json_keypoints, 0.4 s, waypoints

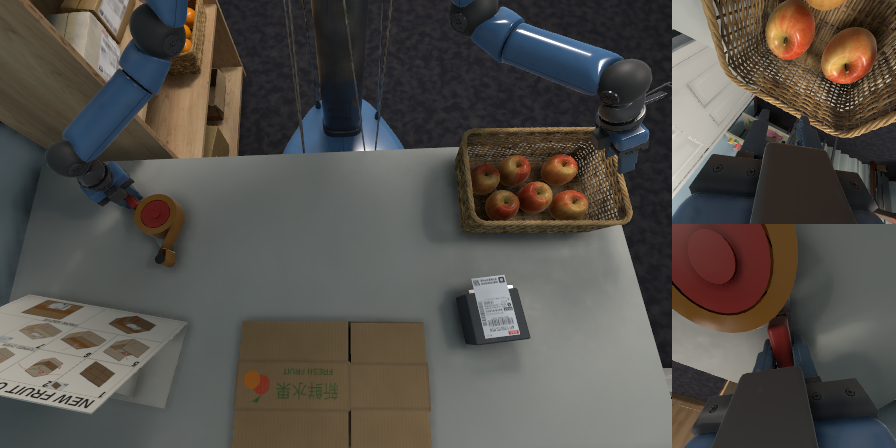R 429 -577 23, 0 -1 -100, 68 -74 0, 26. L 441 596 174, 24 51 -82, -95 -5 -31, 41. Base. Camera 789 -14 879, -30 -2 -95, 3 100 -3
{"right": {"points": [429.5, -576.2, 143.3, 413.5, -560.2, 23.2, 444.8, -594.3, 23.4]}, "left": {"points": [411.5, 534.3, 273.2, 411.7, 594.1, 164.7, 470.0, 597.3, 184.0]}, "base": [0.0, 0.0, 0.000]}

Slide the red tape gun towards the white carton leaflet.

{"right": {"points": [427.8, -574.0, 142.0, 424.9, -565.0, 22.0, 430.4, -584.2, 22.1]}, "left": {"points": [411.8, 533.7, 273.5, 412.0, 593.5, 165.0, 470.3, 596.8, 184.3]}, "base": [0.1, -0.2, 0.000]}
